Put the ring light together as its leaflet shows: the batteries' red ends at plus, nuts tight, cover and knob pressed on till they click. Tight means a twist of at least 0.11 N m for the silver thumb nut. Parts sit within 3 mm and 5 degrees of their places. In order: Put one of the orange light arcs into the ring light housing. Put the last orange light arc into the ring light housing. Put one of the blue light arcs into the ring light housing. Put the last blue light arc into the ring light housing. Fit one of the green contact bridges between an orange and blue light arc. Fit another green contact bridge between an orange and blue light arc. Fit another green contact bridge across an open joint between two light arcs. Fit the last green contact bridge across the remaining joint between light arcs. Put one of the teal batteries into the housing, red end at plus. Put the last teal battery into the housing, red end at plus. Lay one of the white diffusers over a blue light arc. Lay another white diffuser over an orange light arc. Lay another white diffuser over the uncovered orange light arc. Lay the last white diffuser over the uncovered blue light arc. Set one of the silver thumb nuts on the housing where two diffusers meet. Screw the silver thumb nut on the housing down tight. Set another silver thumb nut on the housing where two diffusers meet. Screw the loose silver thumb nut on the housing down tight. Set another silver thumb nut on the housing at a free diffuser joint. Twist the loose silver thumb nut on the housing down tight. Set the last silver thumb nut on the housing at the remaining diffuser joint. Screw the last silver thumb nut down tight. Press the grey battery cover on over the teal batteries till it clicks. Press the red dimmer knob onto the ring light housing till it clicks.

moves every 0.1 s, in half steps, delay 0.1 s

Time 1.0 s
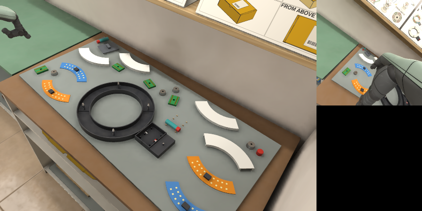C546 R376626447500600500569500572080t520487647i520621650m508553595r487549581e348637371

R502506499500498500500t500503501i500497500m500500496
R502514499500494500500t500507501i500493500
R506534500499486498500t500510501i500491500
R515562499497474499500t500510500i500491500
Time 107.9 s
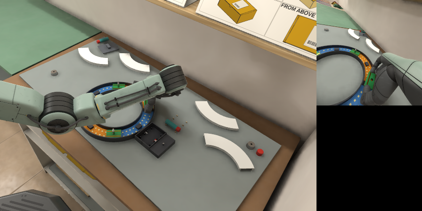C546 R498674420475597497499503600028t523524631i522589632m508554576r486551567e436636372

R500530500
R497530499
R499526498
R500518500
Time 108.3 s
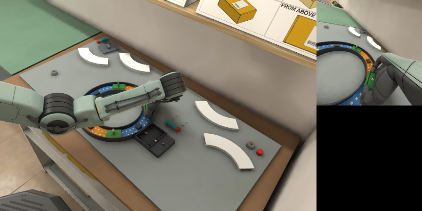C546 R498680420475597497499503600028t523524631i522589632m508554576r486551567e435637372

R500508500
R500502500
hold
hold
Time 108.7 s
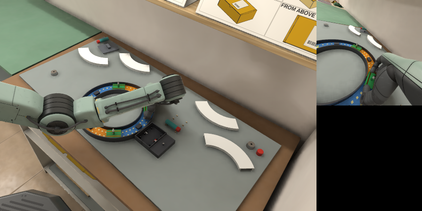C546 R498681420475597497499503600028t523524631i522589632m508554576r486551567e435637372

Rt500506498i501494498
R500498500t500502500i500498500
R500496500t500500501i500500501
Rt500499502i500501502
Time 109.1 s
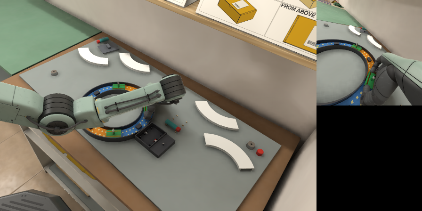C546 R498681420475597497499503600029t523523631i522590633m508554576r486551567e435637371

R500496500t498500502i500501502
R498496501i500500502
R498488501t500500501
R500478500t500498501i499501500m500499506r500498505
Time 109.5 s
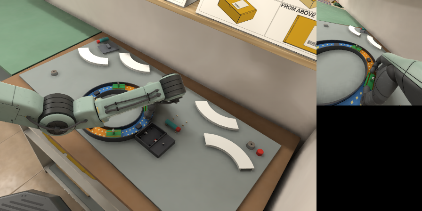C546 R498680420475597497499503600030t521523633i521591635m508554576r486551567e435637372

R500460500i499501500m500498509r500497507
R500450500t499498500m500498509r500498509
R500460500i500501500m500500507r500499507
R500478500m500501505r500500505
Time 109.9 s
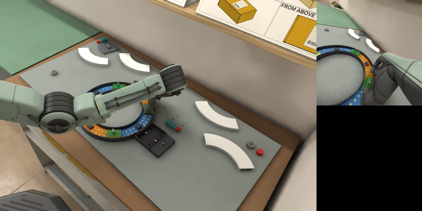C546 R498671420476597497499503600032t521520634i521592635m508551586r487548577e436635372

hold
R500498500
Rr500500501
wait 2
Rt500497504i499504505
Rt501488511i498514512
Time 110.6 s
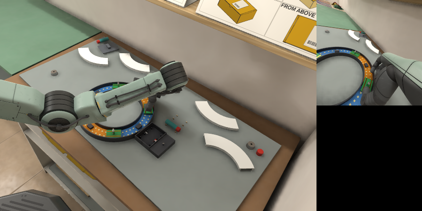C546 R498670420475597497499503600033t521520634i521593635m508552589r487548580e436634372

Rt502478514i499525513
Rt500474509i500524507
Rt500481503i501512502
Rt499491500i501505499
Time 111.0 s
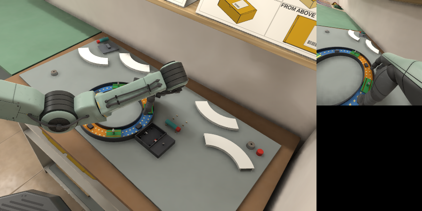C546 R498670420475597497499503600074t522493648i519622649m508552589r487548580e436634372

Rt498496499
hold
hold
R497492508t499501500i499493501
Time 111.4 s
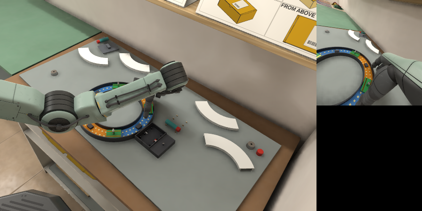C546 R498670420475597497499503600082t520487648i520624648m508552589r487548580e436634372

R490484519501498497500t500505501i500490501
R476480543501494491500t500508501i500488501
R462480570500490489500t500509501i500490501
R451488591501486487500t500510500i500490500
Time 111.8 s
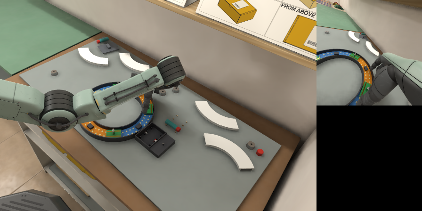C546 R494666427480598497496503600069t520494649i520612650m508552589r487548580e433637377

R447496603503484484500t500510500i500490500
R444500607503482484500t500510500i500490500
R444500607503482484500t500510500i500490500
R446498606505484485500t500511500i500489500
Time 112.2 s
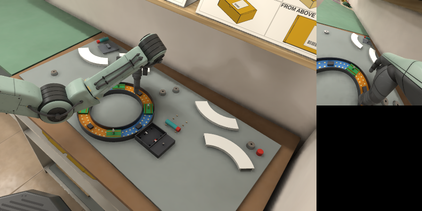C546 R483665450492600496484503599050t520506649i520599650m508552589r487548580e426640390

R445500604505484485500t500511500i500489500
R444500605507484485500t499511500i500489500
R444500607507484485500t500510500i500495500
R444500607507484485500t500510500i500495500
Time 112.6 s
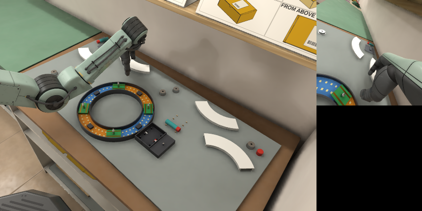C546 R471665474504600499472502596029t519520649i520585650m508552589r487548580e418640401

R445498604509484484500t500510500i500496500
R445498604509484484500t500501499i500494499r500500499
R445500604509484484500t500499500i500498500r500500501
R445500604509484484500t500502500r500500501
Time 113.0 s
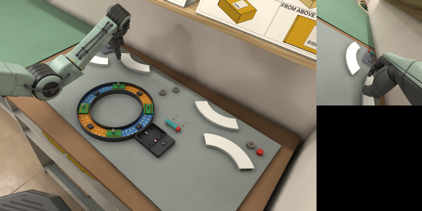C546 R460665498516599505460501592019t519528648i520580650m508552589r487548579e410637413

R447500603510484486500i500498500r500500499
R445500604511482485500t501510498i502490498m500500497r500500497
R447500603511482485500t500502500i500501500m500500501r500500499
R448500601512484487500i499504500r500500501
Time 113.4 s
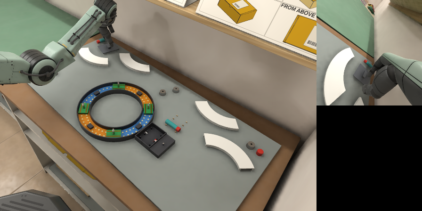C546 R448665522525596514448501585010t520534648i521575649m508552588r487548578e404630424

R452502593510486488500i499505501m500500502
R462510574509488490500
R473518553508492493500
R487526528507496495500
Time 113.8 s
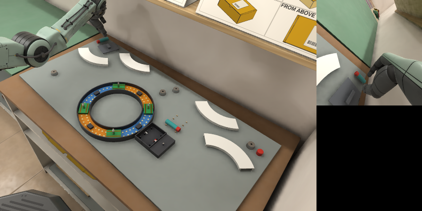C546 R438667541531592522440501580015t520532649i520581650m508552590r487548579e399620433

R496528512
R503520501
R502510499
hold
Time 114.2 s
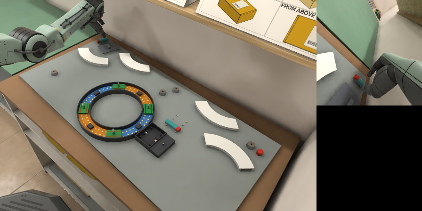C546 R437672544532591525439500579015t520532649i520580650m508552590r487548579e399620433

R502500499500498500500
hold
hold
hold
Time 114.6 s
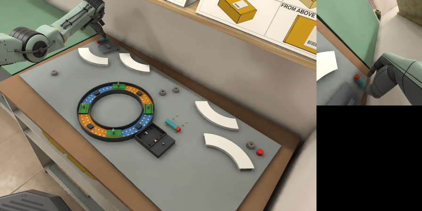C546 R437672544532591525438500579015t520532649i520580650m508552590r487548579e399620433

R500508500
R502518499
R502526499
R502530499
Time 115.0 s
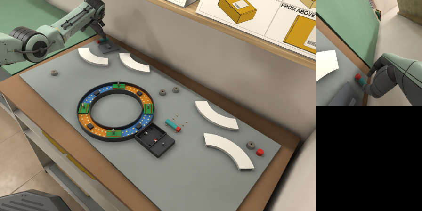C546 R437675543532591525438500579015t520532649i520580650m508552590r487548579e399620433

R501524497
R501512497
R500504500
hold
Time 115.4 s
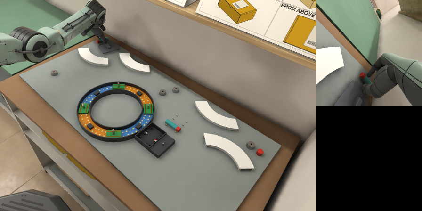C546 R438679543532591525438500579015t520532649i520580650m508552590r487548579e400620433

hold
Rt500504500i500496500
Rt500506500i500495500
Ri501494500
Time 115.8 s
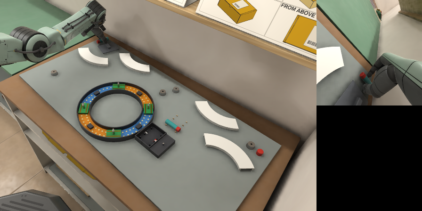C546 R438679543532591525438500579012t520534649i520579650m508552590r487548579e399620433

Rt500505500i501494500
Rt500504500i501494500
Rt500504500i501494500
Rt500501499i500497499
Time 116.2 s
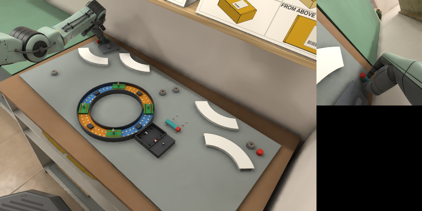C546 R438679543532591525438500579004t520539649i521573651m508552590r487548579e399620433

Rt500503499i501495498m500500498r500500498
Rm500500496r500500497
Rt500505499i501495499r500500496
R500496500m500500496r500500497
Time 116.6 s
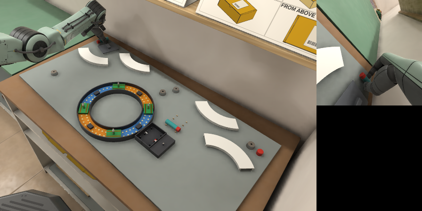C546 R438679543532591525438500579004t520539649i522572650m508552586r487548576e399620433

R500488500m500500497r500501497
R503474497m500500497
R505460490500498500500
R514462469500494500500
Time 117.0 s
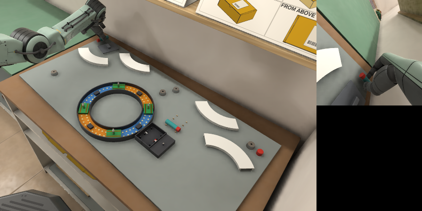C546 R438674542532591525438500578003t520539649i522572651m508553583r487549574e400621432

R527480441500490500500
R540496414500486500500
R549502398498484501500
R554502388499482503500
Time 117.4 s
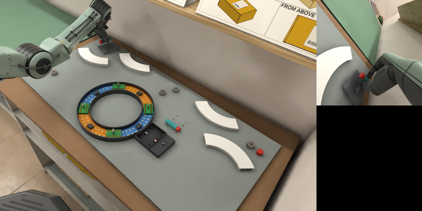C546 R446671525530591529430500572003t520539649i522572651m508553583r487549574e404633422

R554500383499482503500
R554502383498482501500
R555502385498480501500
R555502385498480501500
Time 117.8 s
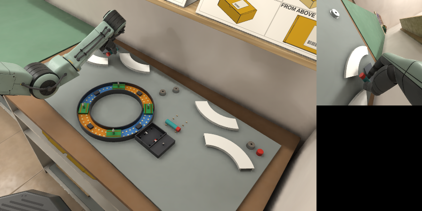C546 R458671500525591533421500561003t520539649i522572651m508553583r487549574e411641408

R555502385496482501500
R550502395496482501500
R543500411498484501500
R531508435498490501500
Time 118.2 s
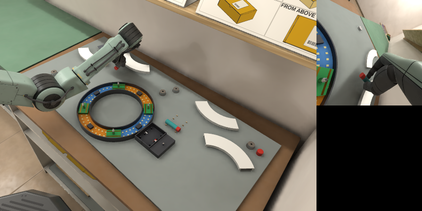C546 R468671477521591536413500550003t519539649i522572651m508553583r487549574e418642398

R519520461498494501500
R508528482498496501500
R502532493
R499528498
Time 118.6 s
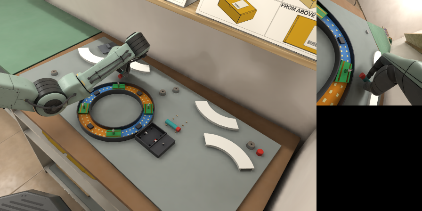C546 R471677471519591536412500547003t519539649i522572651m508553583r487549574e419643395

R500516500t501505499i500496499
R500506500
hold
hold
hold
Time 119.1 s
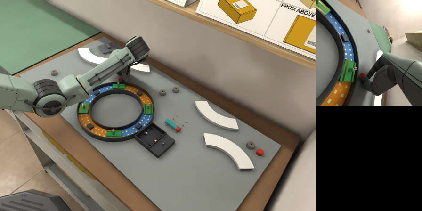C546 R471679471519591536412500547003t519540649i521572651m508553583r487549574e419644395

R500502500
Re500494500
Re497488499
Re497484499
R500504500e497482499
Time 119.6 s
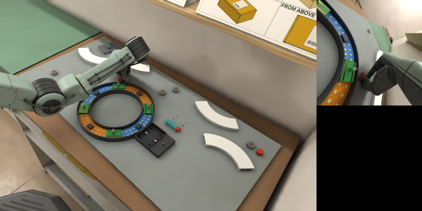C546 R471679471519591536412500547003t519540649i521572651m508553583r487549574e419643394

Re497476497
Re495472498
Re495470498
Re495468498
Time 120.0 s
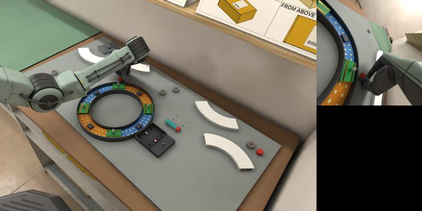C546 R471679471519591536412500547003t519540649i521572651m508553583r487549574e418635394

Re497464499
Re497462499
Re497462499
Re498462501
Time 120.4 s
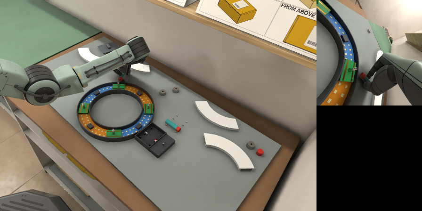C546 R471679471519591536412500547003t519540649i521572651m508553583r487549574e417627394

Re500460500
Re500460500
Re501462502
R500502500e503466501
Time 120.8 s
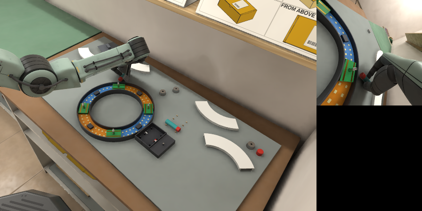C546 R471679471519591536412500547003t519540649i521572651m508553583r487549574e417620394

Re503470501
Re503474501
hold
Re501486502
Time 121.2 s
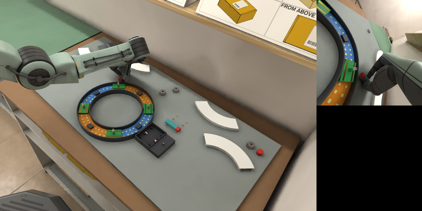C546 R471679471519591536412500547003t519540649i521572651m508553583r487549574e418612394

hold
hold
hold
hold
R500500500 B500500500
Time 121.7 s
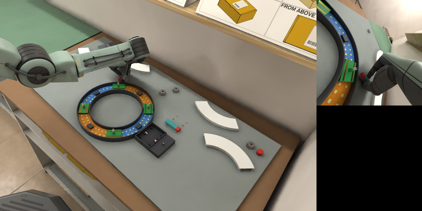C546 R471679471519591536412500547003t519540649i521572651m508553583r487549574e418611394

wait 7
Rt502504499
Rt501502500i500498500
Rt499500500i500501500
Rt500499500
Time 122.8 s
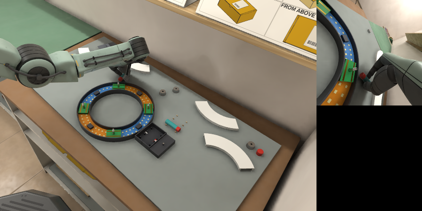C546 R471679471519591536412500547004t519539649i521572651m508552582r487549574e418611394

Ri500501500
Rt501499500i500501500
Rt501498500i500502500
Rt500494500i499507500m500500501r500500501
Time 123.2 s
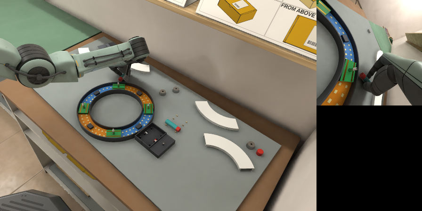C546 R471679471519591536412500547006t519538649i521573651m508552582r487549574e418611394

Rt500493500i499511500m500500503r500499503
Rt500495500i499511500m500499504r500499504
Rt500499500i499508499m500499504r500499504
Rm500500503r500500503
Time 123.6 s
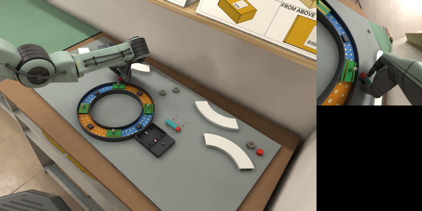C546 R471679471519591536412500547017t519531649i520583650m508552586r487548577e418611394

Ri500499500m500501502
R500494500i500496501m500501502
R501486502
R501476502500502500500i500497500
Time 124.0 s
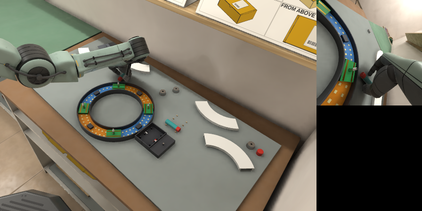C546 R471678471519591536412500547016t519532649i520583650m508552589r487548579e418612394

R498466501498506501500
R498472501499518503500
R499488503497530503500
R499498503495542504500
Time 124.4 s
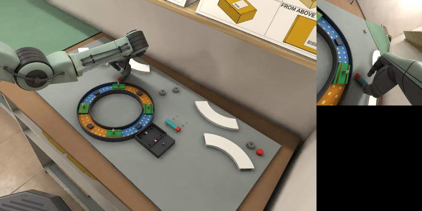C546 R471672471522592533417500556016t519532649i520581650m508552589r487549579e414616392

R499500503495548504500
R497500503497550503500
R499498503497552503500
R499498503498552505500
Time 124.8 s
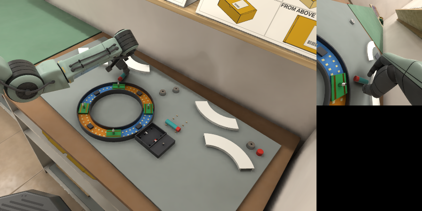C546 R471672471528594520443500582016t519532649i520581650m508552589r487549579e405625388

R499500503498552505500
R499502503498552505500
R500500504498552507500
R501498504500552506500
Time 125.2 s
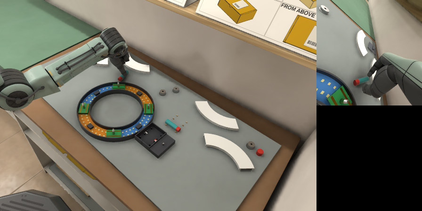C546 R471672471529596506481500598016t519532649i520581650m508552589r487549579e398630387

R501500502500550504500
R501500502500550504500
R501500502500552506500
R501500502502552506500
